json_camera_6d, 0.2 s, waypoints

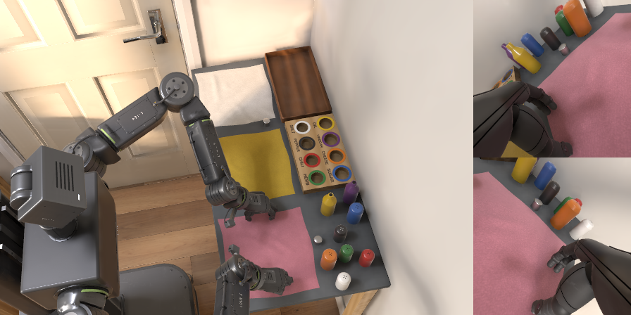R 99 344 1297, 6 52 85, 99 -15 2, 50, tips 13 8 105, 20 70 106, 5 71 105, -8 34 56, -18 33 50. L 69 177 1401, 6 52 85, -99 15 -2, 50, tips 13 -8 105, 20 -71 106, 5 -71 105, -8 -34 56, -18 -33 50. Base. Camera 1311, -6 -52 -85
{"right": {"position": [0.099, 0.344, 1.297], "rotation": [-0.139, -0.840, 0.525, 0.988, -0.152, 0.018], "gripper": 0.050, "thumb": [0.013, 0.008, 0.105], "index": [0.020, 0.070, 0.106], "middle": [0.005, 0.071, 0.105], "ring": [-0.008, 0.034, 0.056], "little": [-0.018, 0.033, 0.050]}, "left": {"position": [0.069, 0.177, 1.401], "rotation": [0.137, 0.841, -0.523, -0.989, 0.149, -0.021], "gripper": 0.050, "thumb": [0.013, -0.008, 0.105], "index": [0.020, -0.071, 0.106], "middle": [0.005, -0.071, 0.105], "ring": [-0.008, -0.034, 0.056], "little": [-0.018, -0.033, 0.050]}, "base": [0.000, 0.000, 0.000]}

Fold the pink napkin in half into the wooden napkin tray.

{"right": {"position": [0.099, 0.346, 1.301], "rotation": [-0.138, -0.838, 0.528, 0.988, -0.151, 0.019], "gripper": 0.050, "thumb": [0.013, 0.008, 0.105], "index": [0.020, 0.070, 0.106], "middle": [0.005, 0.071, 0.105], "ring": [-0.008, 0.034, 0.056], "little": [-0.018, 0.033, 0.050]}, "left": {"position": [0.070, 0.179, 1.404], "rotation": [0.146, 0.840, -0.523, -0.988, 0.155, -0.026], "gripper": 0.050, "thumb": [0.013, -0.008, 0.105], "index": [0.020, -0.070, 0.106], "middle": [0.005, -0.070, 0.105], "ring": [-0.008, -0.034, 0.056], "little": [-0.018, -0.033, 0.050]}, "base": [0.000, 0.000, 0.000]}
